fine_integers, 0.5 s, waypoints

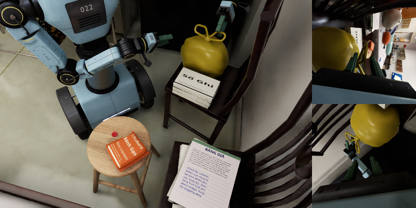R 202 307 696, 2 99 -16, -45 -13 -89, 37. L 289 538 711, 49 -71 -50, 4 -55 83, 36. Camera 874 -159 1387, -47 29 -83, 51 86 1
20177,30685,69642,-16887,4149,3197,3700,28946,53780,71112,21082,3445,5273,3586

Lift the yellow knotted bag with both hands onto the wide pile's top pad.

20175,30675,69630,-16888,4147,3197,3700,29616,52780,70426,21079,3451,5278,3586
